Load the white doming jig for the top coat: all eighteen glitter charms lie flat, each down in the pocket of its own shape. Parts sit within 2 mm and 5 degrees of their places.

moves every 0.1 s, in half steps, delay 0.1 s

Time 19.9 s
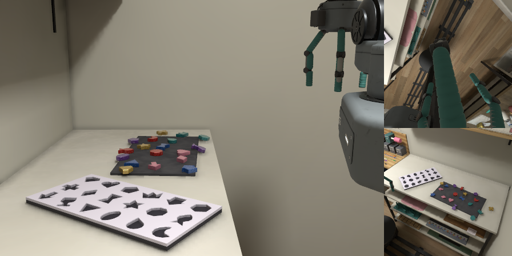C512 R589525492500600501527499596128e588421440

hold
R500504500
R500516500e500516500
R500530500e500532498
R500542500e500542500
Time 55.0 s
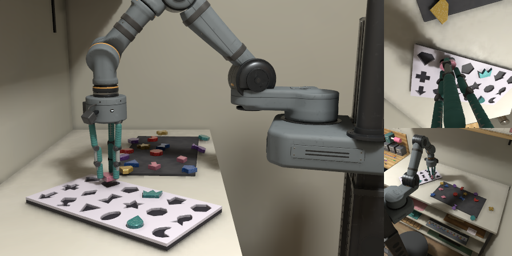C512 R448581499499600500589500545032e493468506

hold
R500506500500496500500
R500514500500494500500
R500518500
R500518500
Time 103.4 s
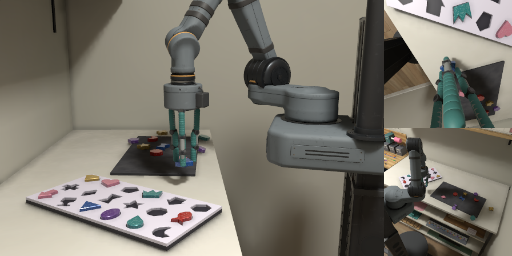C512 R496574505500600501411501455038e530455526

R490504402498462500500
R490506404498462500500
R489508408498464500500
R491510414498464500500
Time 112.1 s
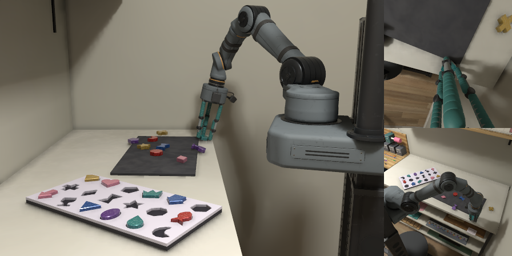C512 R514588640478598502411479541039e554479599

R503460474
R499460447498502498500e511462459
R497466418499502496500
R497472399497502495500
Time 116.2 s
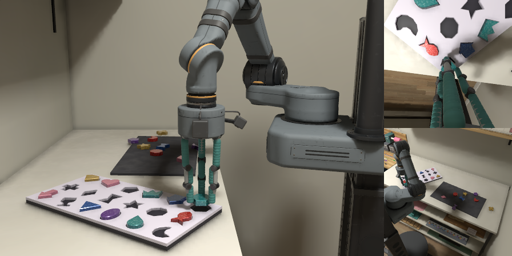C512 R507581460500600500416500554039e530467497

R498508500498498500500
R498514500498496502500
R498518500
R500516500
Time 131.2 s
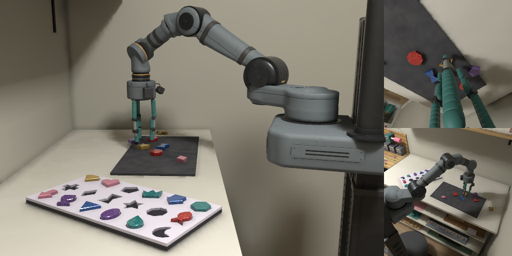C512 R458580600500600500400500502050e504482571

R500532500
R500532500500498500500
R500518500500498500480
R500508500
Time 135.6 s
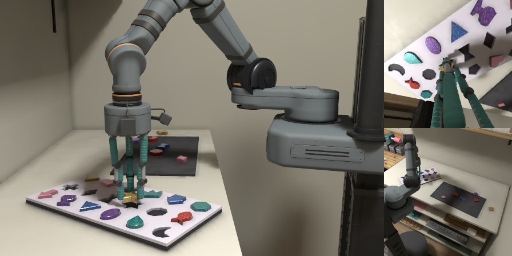C512 R467581465500600500407500536034e503467490

hold
hold
R500506500
R502514500500502502500
R502518502
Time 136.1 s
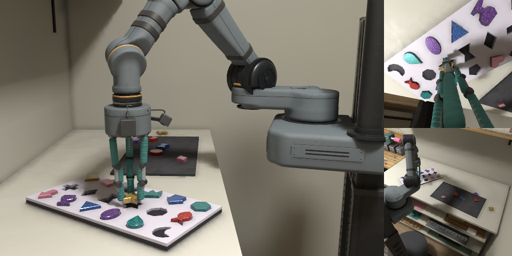C512 R467582465500600500407500536034e503468490

R500516502
R500512500
R500510500
hold
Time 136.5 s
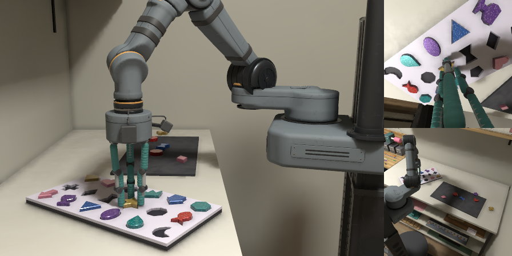C512 R467585465499600500407499537034e502469489

hold
hold
R500500500500500500510
R500500500500500500508
hold
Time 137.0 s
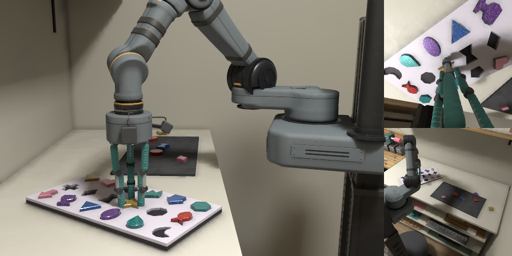C512 R467586465499600499407499537034e502469489

hold
hold
hold
R500486500500500500516
R499470504
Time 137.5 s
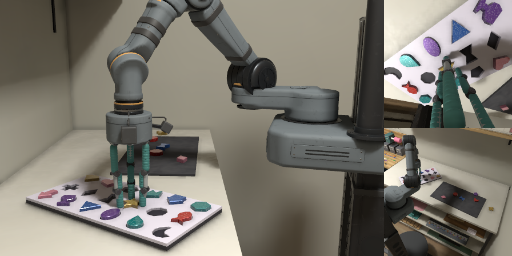C512 R467586465499600499407499537042e502469489

R501460525
R502462549
R502470578
R504478597
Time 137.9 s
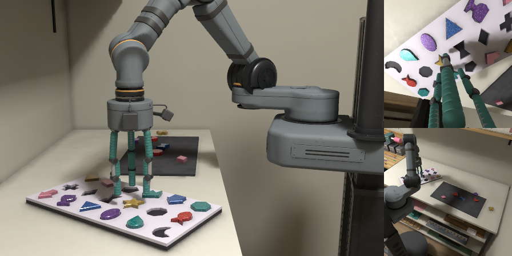C512 R467578470499600499407499537058e505465495

R504484605
R504490605
R504494605
R502496607
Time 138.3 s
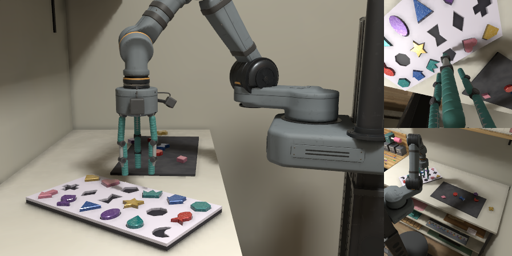C512 R468574492499600499407499537058e509460510

R502496607
R504498605500500498500
R504500605
R503500605
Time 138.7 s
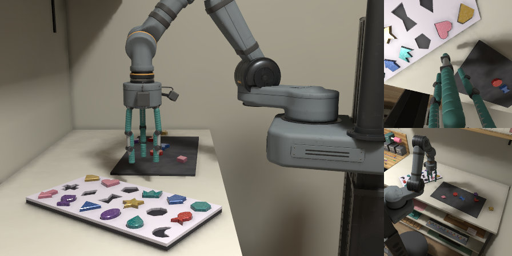C512 R469574515499600499407500536058e512459524

R502500607
R502502607
R503504605
R503504605502498500500
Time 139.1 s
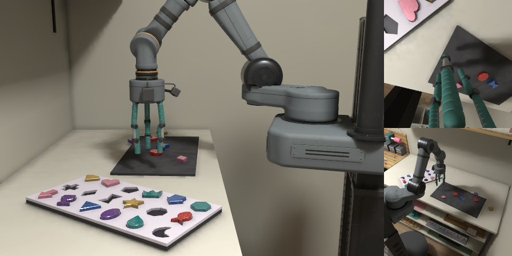C512 R470574538500600499407500536058e513460537

R504504607
R504506607
R501506600
R501506594
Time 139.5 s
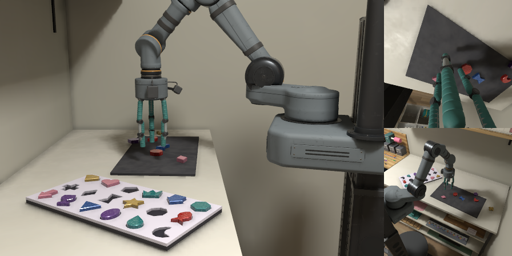C512 R471575561500600499407500535058e514462550

R502508576
R503510556
R500514531
R500520510
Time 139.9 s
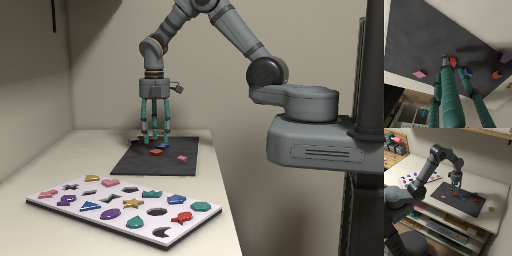C512 R471577578500600499407500536058e514466559

R498518500
R500512498
hold
hold
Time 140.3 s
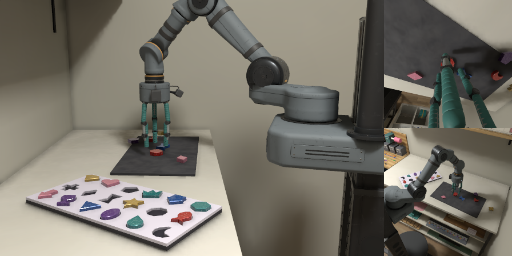C512 R471580579500600500407500536058e513468561

hold
R498516500
R498532500500498500500
R500530500
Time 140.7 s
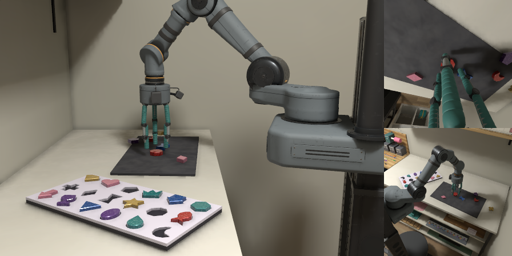C512 R471583579500600500407500536058e512468561

R500518500500498500480
R500510500500500500500
hold
R500502500
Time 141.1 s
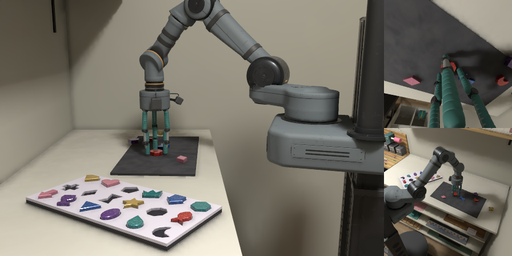C512 R471586579500600500406500535049e510471562

hold
hold
hold
R500500500500500500493
R500500500500500500504
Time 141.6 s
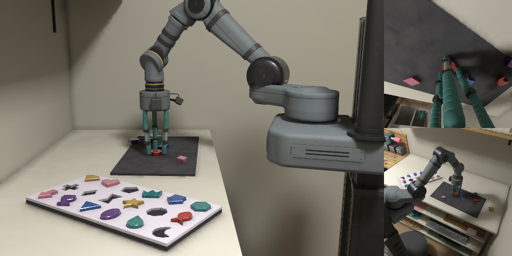C512 R471586579500600500406500535043e510471562

hold
hold
R500484500500500500490
R499470496
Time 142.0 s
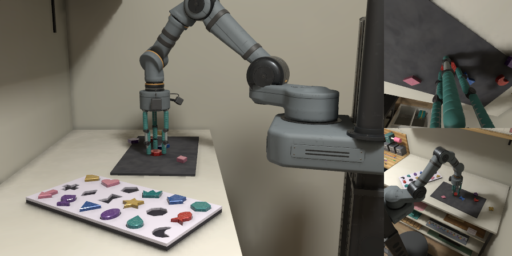C512 R471586579500600500406500535042e510471562

R501460476
R504460452
R508466424
R510476404500498498500
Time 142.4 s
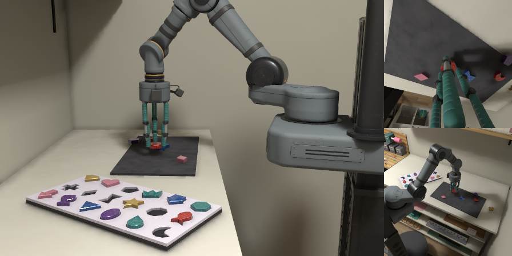C512 R472578572499600500406499535042e513466557

R512484396
R512488396
R512492396
R510496394
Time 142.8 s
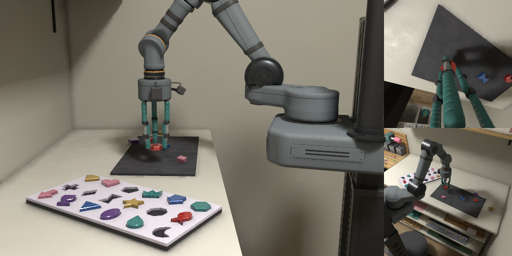C512 R474574550500600501406499534042e516460544

R510498394498498500500
R510498396
R512498396
R512498396
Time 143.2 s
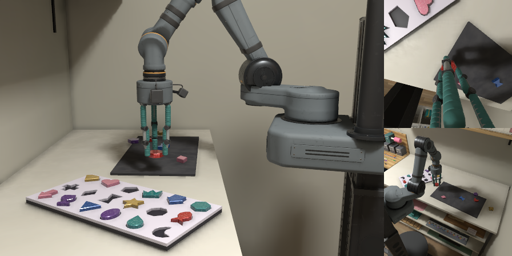C512 R476574527499600501406499533042e517457532

R510500396500498500500
R510502396
R510504394
R510504394e493508443
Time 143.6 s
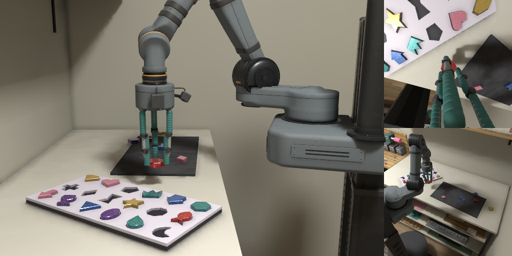C512 R478574504499600501405499533042e516456519

R510504396498498500500
R510504396
R510504396
R510506396
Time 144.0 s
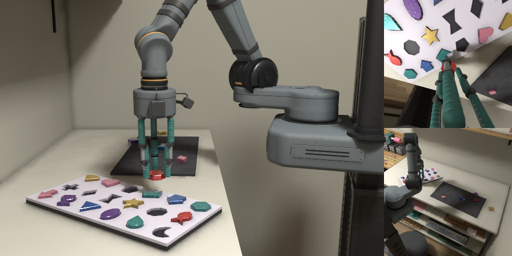C512 R480575481500600500405500532042e515458505

R509508400
R508508406500498500500
R508508424
R506510444
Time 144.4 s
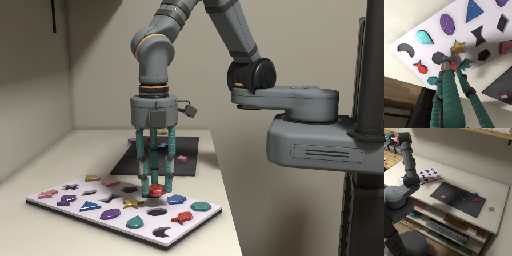C512 R482577460500600501405500531042e513461490

R502516472
R500520492
R500518500
R500510502
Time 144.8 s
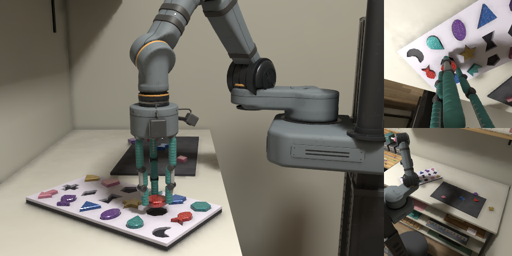C512 R483580454500600501405500531042e511463484

R500504500
hold
hold
hold
R500508500
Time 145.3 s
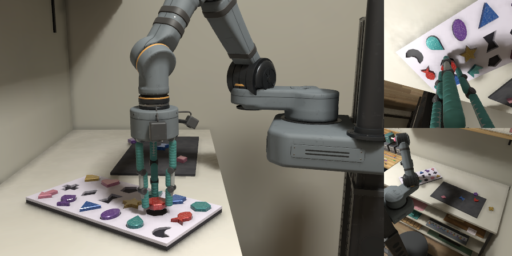C512 R483581454500600500405500531042e511464483

R500516500498500502500
R500518500
R500516500
R500512500
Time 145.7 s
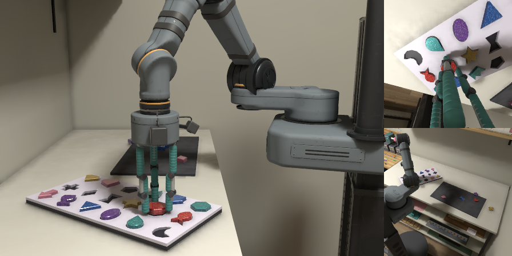C512 R483584454499600499405499531042e510465483

R500510500
hold
hold
R500502500500500500510
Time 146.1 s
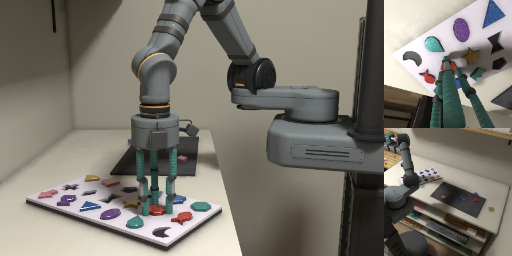C512 R483586454499600499405500531042e509466482

R500502500500500500508
hold
hold
hold
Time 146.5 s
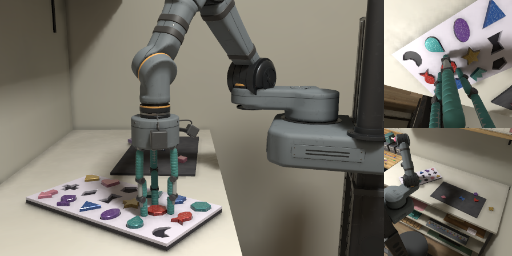C512 R483586454499600499405499531050e509466482

hold
R500486502500500500497
R501470506
R503460525500504500500
R506460550500510500500
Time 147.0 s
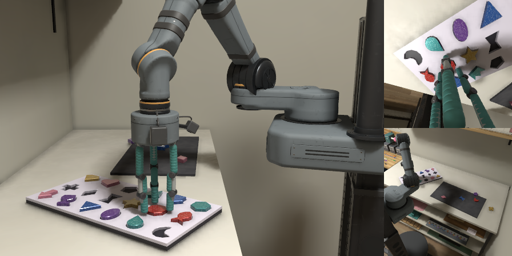C512 R483583455499600499405500531047e511464484

R506466577500512500500
R510476598500514498500
R510484608500514498500
R510490608502512498500
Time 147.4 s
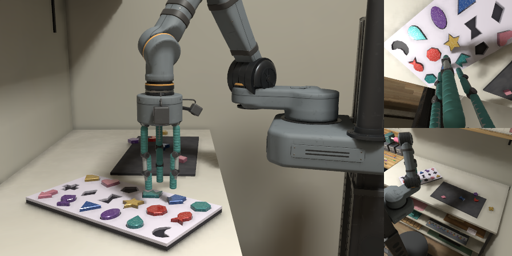C512 R484575470499600499408500539047e516458497

R512494607502512498500
R510496606502514500500
R510498608500514500500
R512500609500514498500
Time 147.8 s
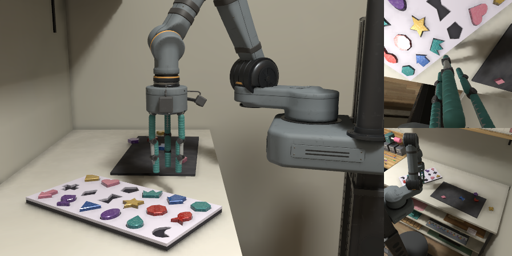C512 R487574494499600499412499548047e521454513

R512502609502514498500
R510502608502512498500
R510502608502512500500
R512504609502514500500
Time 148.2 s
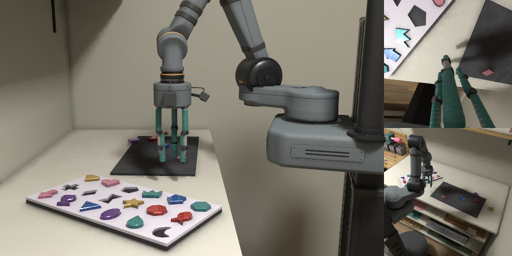C512 R489574517500600499417500556047e525453527

R510506608502514498500
R510508606502514498500
R509508602502512500500
R508508596502512500500
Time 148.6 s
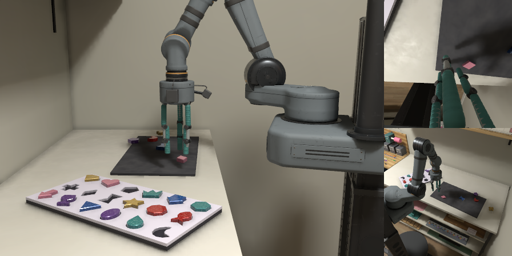C512 R491575541500600499424500565047e527454540

R508510579502512500500
R504512558502510500500
R502518531
R500522508
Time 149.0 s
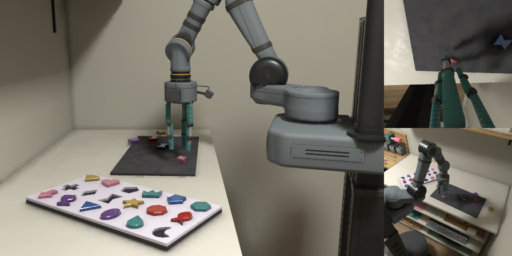C512 R493577558500600499429500571047e528456549

R500514500
hold
hold
R500516500
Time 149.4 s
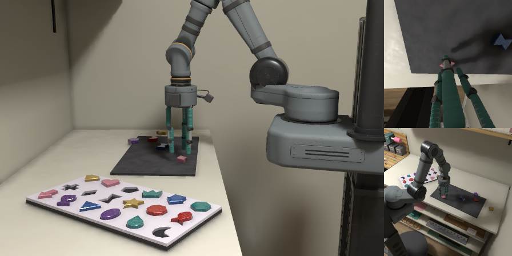C512 R493580560500600500430500571047e526457551

R498532498
R498530498
R500518500500498500481
R500510500
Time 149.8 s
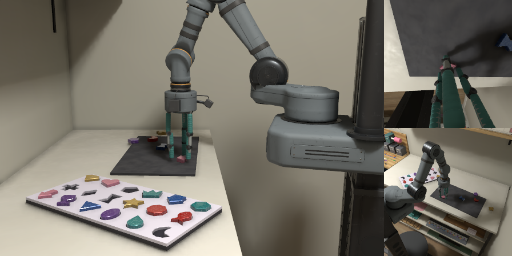C512 R493585559500600500430500571047e522460551

R500506500500500500500
hold
hold
R500484500500500500490
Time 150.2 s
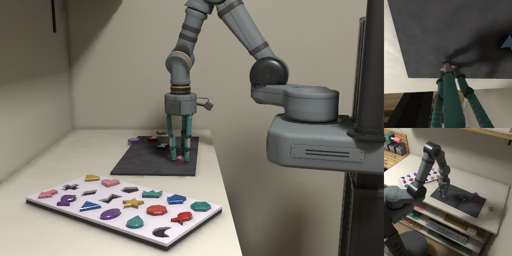C512 R493587559500600500429500571033e520461552

R498468498500502500490
R486458481500508500490
R472458459500518500500
R454466437500522498500
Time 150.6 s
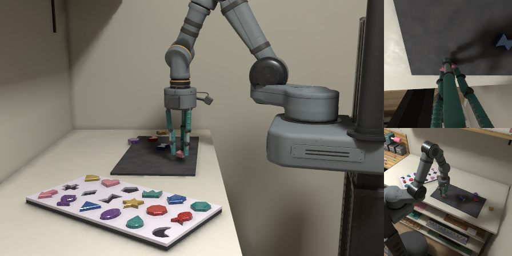C512 R492581558500600500431500572032e524458549

R443474421500524500500
R438482413500524500500
R437488411500524500500
R435494411500524500500
